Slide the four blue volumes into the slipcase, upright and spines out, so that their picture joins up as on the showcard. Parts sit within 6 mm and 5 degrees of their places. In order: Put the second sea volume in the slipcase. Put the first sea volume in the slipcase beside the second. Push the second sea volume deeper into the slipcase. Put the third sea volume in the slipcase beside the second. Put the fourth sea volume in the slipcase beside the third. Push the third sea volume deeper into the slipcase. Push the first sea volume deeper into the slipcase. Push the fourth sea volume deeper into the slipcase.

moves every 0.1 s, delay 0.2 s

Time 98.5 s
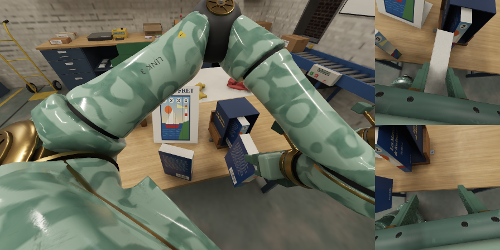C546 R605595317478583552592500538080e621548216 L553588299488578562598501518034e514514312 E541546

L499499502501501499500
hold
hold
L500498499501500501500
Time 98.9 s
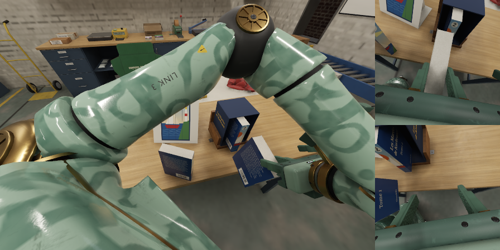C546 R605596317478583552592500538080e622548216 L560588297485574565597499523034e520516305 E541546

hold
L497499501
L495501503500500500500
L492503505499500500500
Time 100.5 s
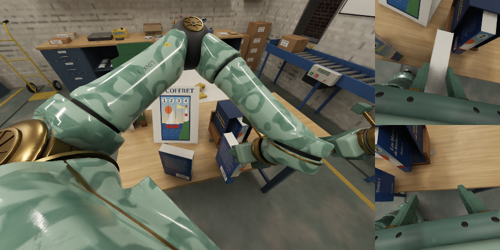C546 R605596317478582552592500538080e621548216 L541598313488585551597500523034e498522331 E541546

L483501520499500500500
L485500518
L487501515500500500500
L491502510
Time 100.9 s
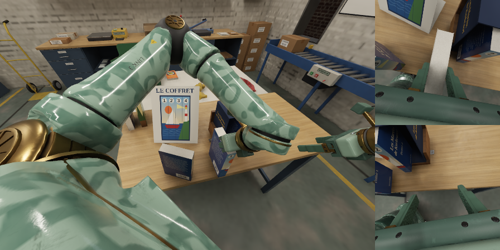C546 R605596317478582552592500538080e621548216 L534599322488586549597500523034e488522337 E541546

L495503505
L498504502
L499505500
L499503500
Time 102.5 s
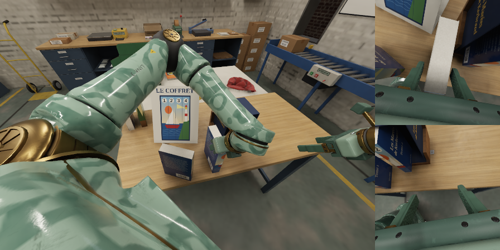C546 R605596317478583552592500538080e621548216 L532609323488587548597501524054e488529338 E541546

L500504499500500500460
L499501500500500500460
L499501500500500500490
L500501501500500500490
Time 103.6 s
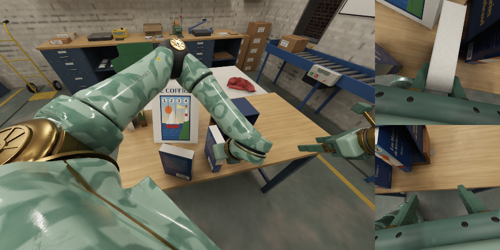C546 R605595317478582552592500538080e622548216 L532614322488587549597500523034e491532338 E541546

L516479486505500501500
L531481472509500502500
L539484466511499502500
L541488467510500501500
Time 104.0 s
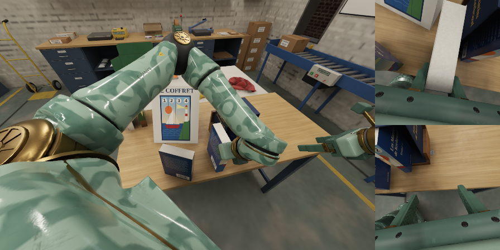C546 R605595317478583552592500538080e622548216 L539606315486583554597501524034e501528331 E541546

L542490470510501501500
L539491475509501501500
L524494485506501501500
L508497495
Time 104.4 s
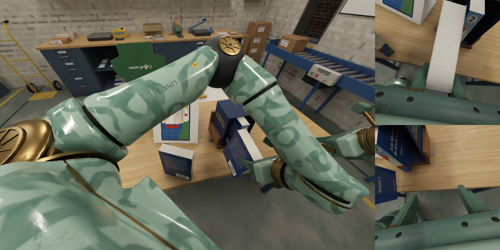C546 R605596317478583552592500538080e621548216 L555603304484575564597500524034e516526315 E541546

hold
hold
hold
hold
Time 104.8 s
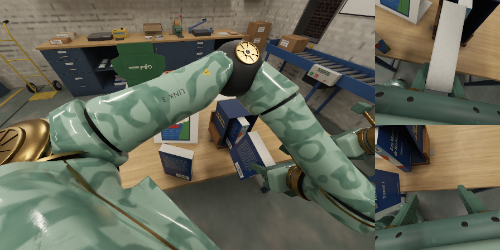C546 R605595317478583552592500538080e622548216 L559602301484574566597500524034e521527308 E541546

L500498500
L500498500
hold
hold
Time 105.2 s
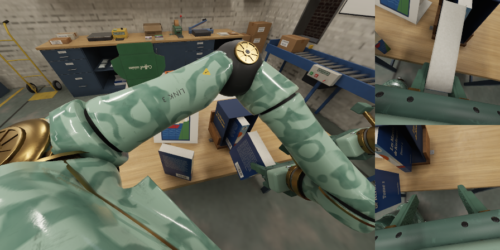C546 R605596317478583552592500538080e621548216 L559602301484574566597500524034e521527308 E541546

L492504502501505500500
L485510504501510500500
L481513505500510501500
L482512506500509501500
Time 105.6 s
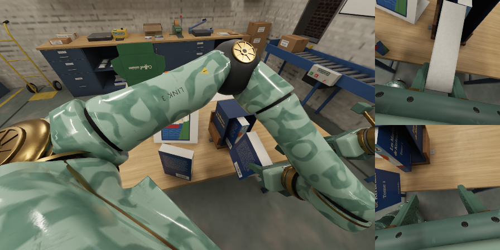C546 R605596317478582552592500538080e621548216 L557604302488574567598499518034e520527309 E541546

L487508510500506501500
L493505515
L498503521501500500500
L502501524
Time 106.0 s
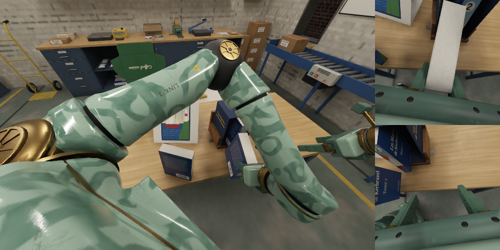C546 R605595317478582552592500538080e621548216 L551609307495575566600500506034e515528317 E541546

L501499518
L499499511
L498498509
L498498510
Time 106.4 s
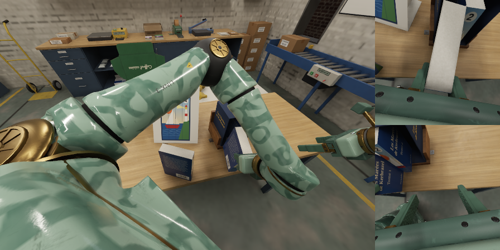C546 R605596317478583552592500538080e621548216 L551610315495575566600500507034e512529321 E541546

L503498512501495500500
L507499512501490499500
L505499506501493499500
hold
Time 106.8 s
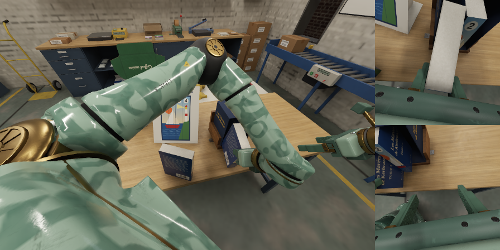C546 R605595317478583552592500538080e622548216 L552610320491575566599500512034e510529323 E541546

hold
hold
L500498500
L501498500
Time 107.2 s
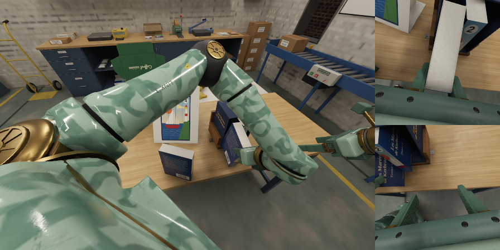C546 R605595317478583552592500538080e621548216 L553611321490575565599500516034e510530323 E541546

hold
L500498500
hold
hold
L503497506497496499500
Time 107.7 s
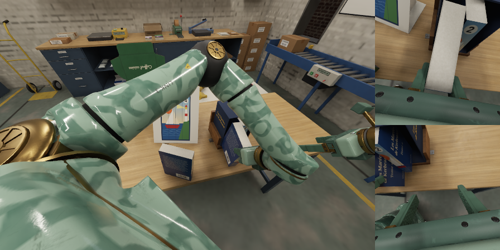C546 R605596317478583552592500538080e621548216 L553611321489575565599500517034e510530322 E541546

L504496512493493498500
L501496513492495497500
L497496512494499498500
L495494514495501499500
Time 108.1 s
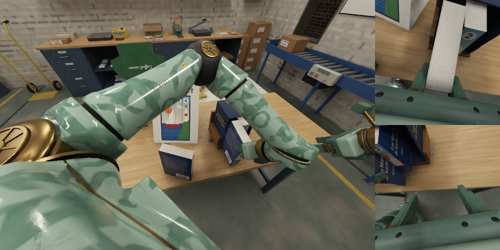C546 R605596317478583552592500538080e621548216 L554610325486581556597500524034e506531327 E541546

L494494519496500499500
L493495524497499499500
L492496527
L491497527500500500500
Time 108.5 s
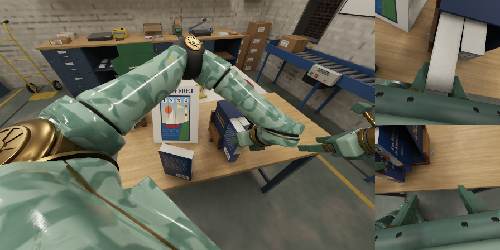C546 R605596317478582552592500538080e621548216 L552608332488586550597500523034e500530332 E541546

L491497526
L493498520
L495498514
L496498507
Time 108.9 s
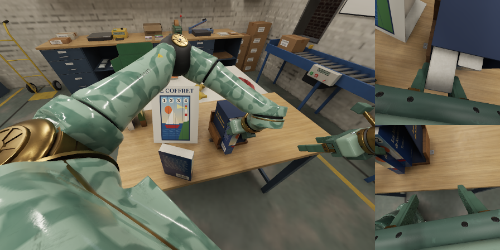C546 R605596317478582552592500538080e621548216 L549608344489587549598500522034e492530336 E541546

hold
hold
L498498498
L499498496
L499498495
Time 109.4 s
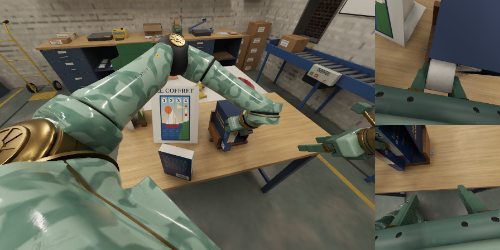C546 R605596317478582552592500538080e621548216 L548608346489587549597500522034e490530337 E541546

L499499496500499500516
L498499496
L499499496
L500500496
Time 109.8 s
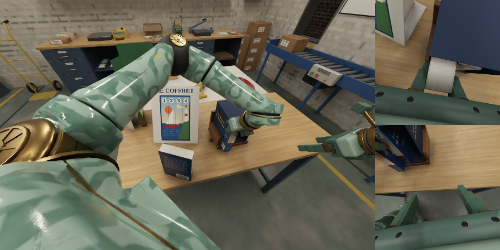C546 R605596317478583552592500538080e621548216 L549608345489587549597500523038e491530337 E541546

L501498495
L503486485
L506472475
L507467470
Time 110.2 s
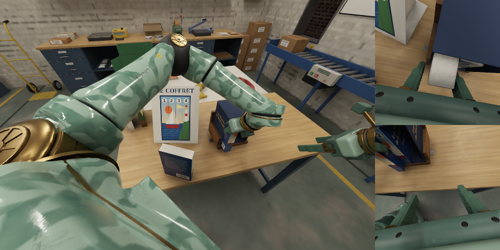C546 R605596317478583552592500538080e621548216 L549608344488586549597500523050e492530336 E541546

L503468472
L486471485497500500500
L467475500494500499500
L455481510494500499500
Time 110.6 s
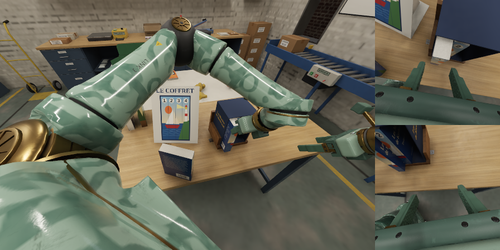C546 R605596317478582552592500538080e621548216 L551595332489586549597500523050e495521333 E541546

R494499500 L450488514495499499530
R476500498501494500500 L449492516495499499500
R456501496502488500500 L448494518495499500500
R446501495501486500500 L448496519496499500500
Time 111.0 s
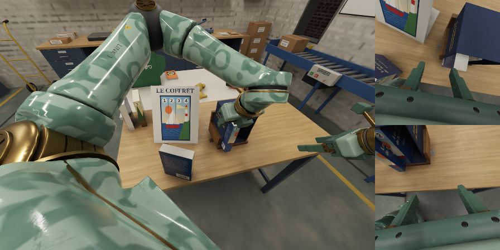C546 R604595317478582552592500538080e622548216 L534586335491590542597499523064e475516339 E541546

R445501494501485501500 L448498519496499500500
R446501494501485501500 L448499520496499500500
R446501495501485501500 L449499520496499500500
R446501495501485502500 L449500521497499500500
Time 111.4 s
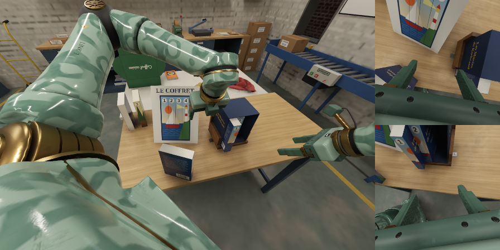C546 R580596315466581548581500558080e620550220 L509584344492593535597499524080e441518342 E541546

R446500494501485502500 L449501522497499500500
R447500494501485501500 L450502522497499500500
R446501494501485501500 L450503522497499500500
R446501494501485502500 L450503523497499500500
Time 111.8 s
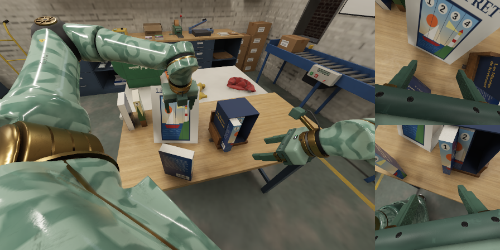C546 R559596312456580541568500573080e617552225 L489584352493595531597499525080e421524337 E541546

R447501494501485502500 L451503524497499500500
R447501494501486501500 L451504524498498500500
R447501494500486501500 L451504525498498500500
R447501493500485502500 L451504526498499500500
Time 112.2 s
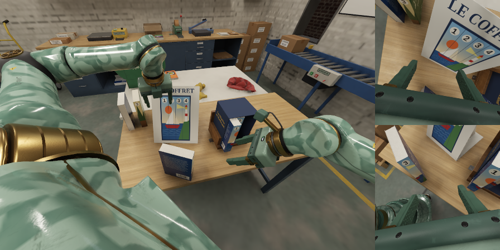C546 R532597309445578530547500588080e608554239 L465585363494596526597499526080e399542323 E541546

R451500493501486502500 L451504527498499501500
R470500496501492501500 L451505528497498501500
L453505528497498500500
R500499499 L454505529498499500500
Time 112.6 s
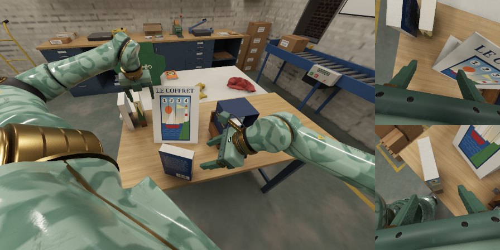C546 R512597306439577519529500596080e600555247 L447586373494597522596499528080e394548317 E541546

L455506531498499500500
L455507533498498500500
L456508534498498501500
L459510535498498500500
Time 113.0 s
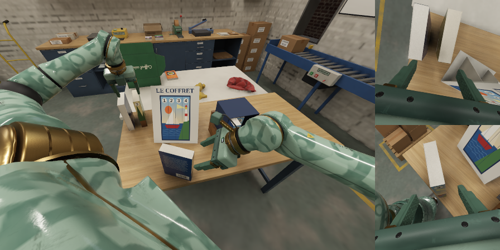C546 R510597306438577518527499596080e598556249 L425589388496598517595499530080e394547317 E541546

L463510534498498500500
L476506521
hold
L497500500
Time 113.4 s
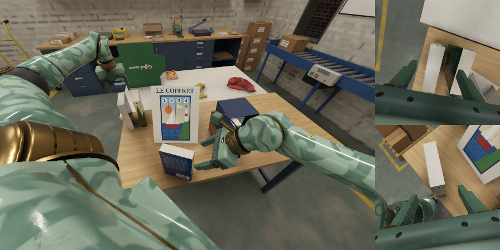C546 R510597306438577518527500596080e598556248 L409593402497599513595499532080e400541324 E541546

hold
hold
hold
R501500500
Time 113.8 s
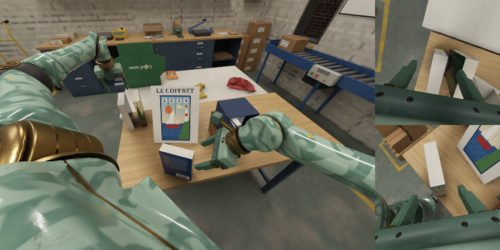C546 R510597306438577518527500596080e598556249 L408593403496599513595500532080e400542324 E541546

R501500500
R501500500
hold
hold
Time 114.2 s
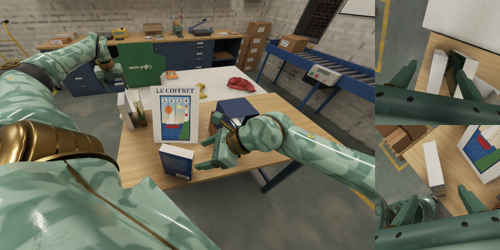C546 R510598306438577518527500596080e598556249 L408593403496599513595500532080e400542324 E541546

R487514503499500501474
R475528506
R475529506
R481522505500500500500 L499500500
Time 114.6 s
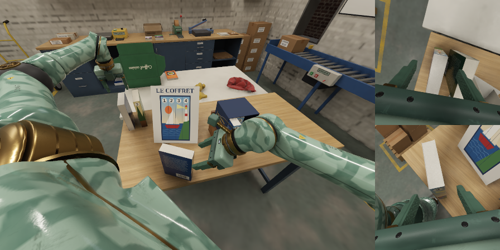C546 R506602307438576517527501596060e597557250 L408593403496599513595500532080e400542324 E541546

R485518503
R487516503500500500492
R492510502
R496504500500500500460
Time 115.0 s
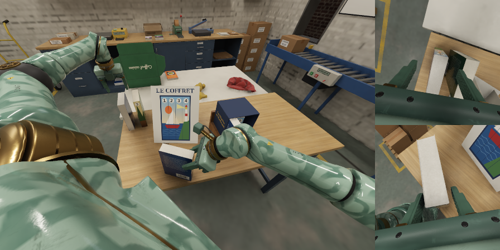C546 R498612309437576517527501596046e589564254 L407593403496599513595500532080e400542324 E541546

R499501500501500500460
R499501499500500500490
R499501500500500500490
R499501500500500500490
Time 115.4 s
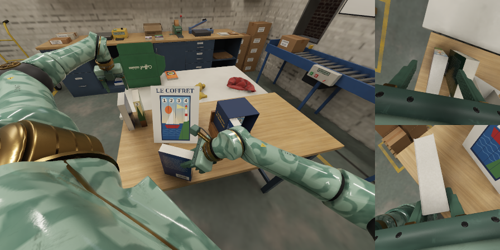C546 R496613310438576517527501596034e586565254 L407593403496599513595500532080e400542324 E541546

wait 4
R499491499
R502482500500501500500
R517479500501507501500
R535482499501514502500
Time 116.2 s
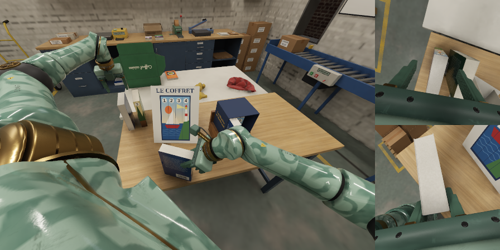C546 R496613310438577517527501596034e586564255 L407593403496599513595500532080e400542324 E541546

R544487498501517503500
R546492498501517502500
R545495498500517502500
R545495498501517502500
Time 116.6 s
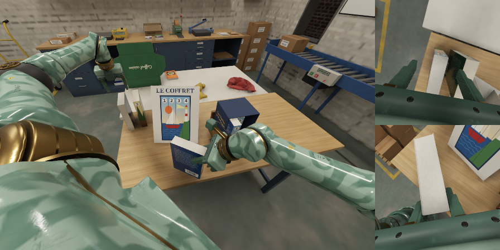C546 R512605310442575531547501588034e601561245 L407593403496599513595500532080e400542324 E541546

R546496497501517501500
R548496496501517501500
R548497496501516501500
R548497497501516501500
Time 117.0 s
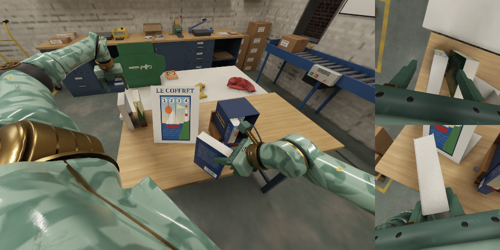C546 R530604309450575544567501575034e610561235 L407593403496599513595500532080e400542324 E541546

R549496498500517501500e515496471
R548496500501517501500e513496473
R547495506502517501500e509498479
R543496512502517501500
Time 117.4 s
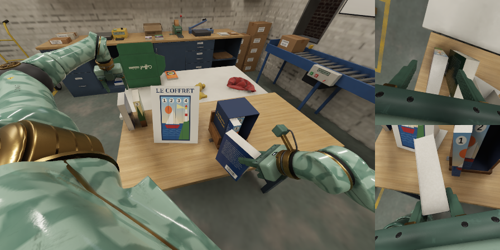C546 R552603309462574555584501555034e617560221 L407593403496599513595500532080e400542324 E541546

R533496525504517501500
R523497534506515502500
R511497524505508502500
R503498508
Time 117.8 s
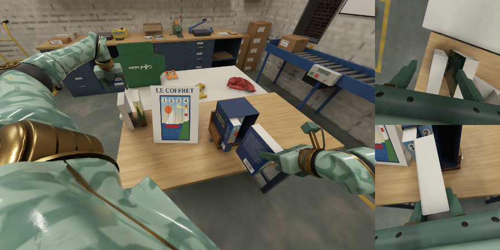C546 R570602315478572566595501531034e619560217 L407593403496599513595500532080e400542324 E541546

hold
R499498499501500500500
hold
R499500500
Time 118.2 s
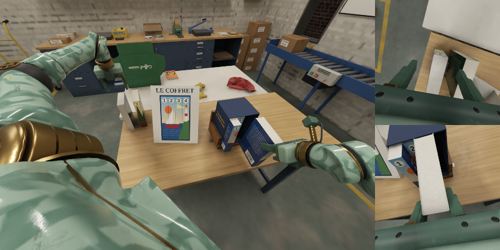C546 R573602321482569570597502524034e618562219 L407593403496599513595500532080e400542324 E541546

R500505504502500500500
R501510508
R501513509501500499500
R500513510501500499500
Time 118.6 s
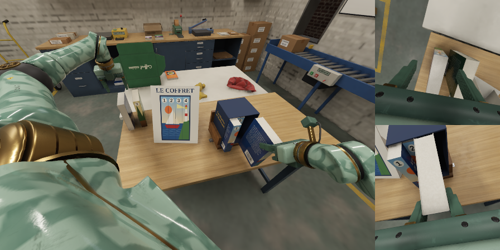C546 R573604323482569570597501524034e617564220 L407593403496599513595500532080e400542324 E541546

R499507509
R498502508
R498500508
R498500507
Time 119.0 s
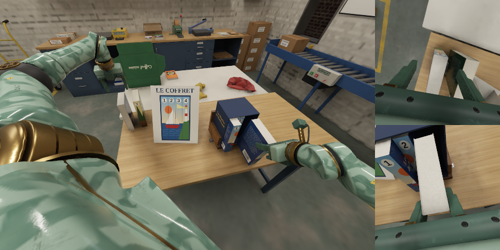C546 R573609327482569571597500524034e615566223 L407593403496599513595500532080e400542324 E541546

hold
hold
hold
hold
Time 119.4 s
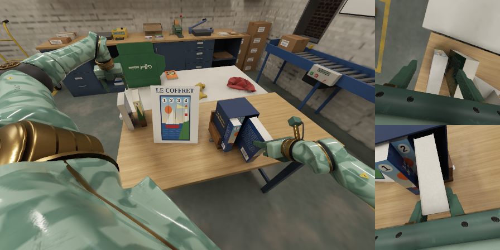C546 R572610330483569571597500524034e613567225 L407593403496599513595500532080e400542324 E541546

hold
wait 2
R499499500
R497501502
R496500506499500500500
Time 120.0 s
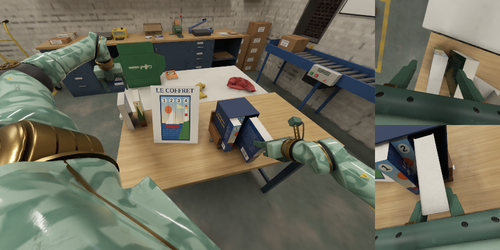C546 R572610330483569571597500524034e613567226 L407593403496599513595500532080e400542324 E541546

R494496509496500499500
R491495513494500498500
R488495518495500499500
R488496521497500500500
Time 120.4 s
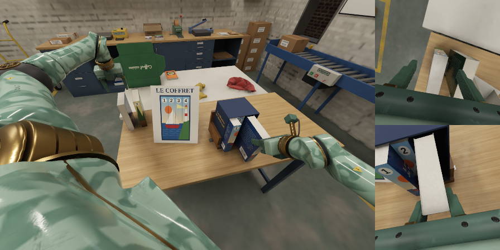C546 R571609333483571568597500524034e611565230 L407593403496599513595500532080e400542324 E541546

R489497522499500500500
R490499521
R489499520
R492499517
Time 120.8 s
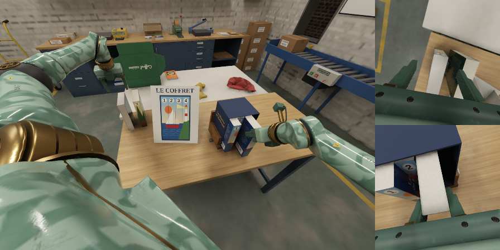C546 R566608341485576563597501522034e605562240 L407593403495599513595500532080e400542324 E541546

R493499513
R495499507501499499500
hold
hold
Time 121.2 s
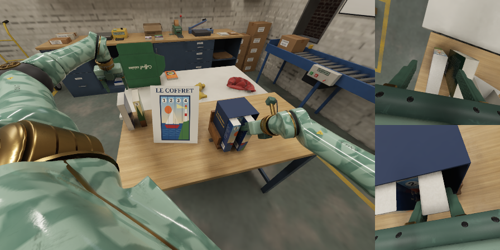C546 R564608349485576563597501523034e598561247 L407593403495599513595500532080e400542324 E541546

hold
R496500500500499499516 L500519503500500499474
R496500499 L501537506
R497500498 L500536505
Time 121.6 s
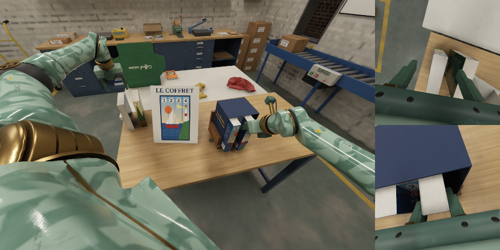C546 R564608349485576563597501522034e598561247 L408594404496599514595500532080e400542324 E541546

R502498494 L500527503
R505488483 L500522502
R507478473 L499519502501499500492
R507474468 L499512501
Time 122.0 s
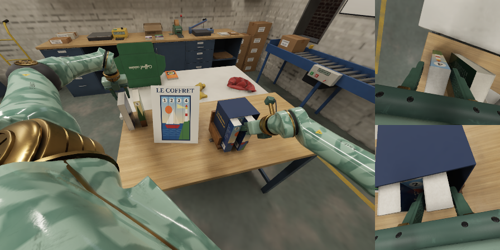C546 R563607347485576563597500523050e599561246 L408609405496599513595499532054e403542327 E541546

R509475469 L499505500501500499460
R521480476 L500501500501501499460
R535487482498500500500 L500501500500500500490
R544493487 L501502500500500500490
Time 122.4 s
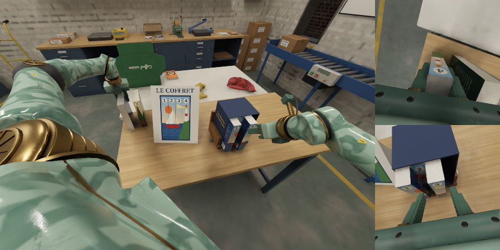C546 R568597335485576563597500523050e609556237 L408613406497599514594499533034e405542328 E541546

R548495490498500500530 L501501500500500500490
R550496491
R550497492499500500500
R550499492499500500500
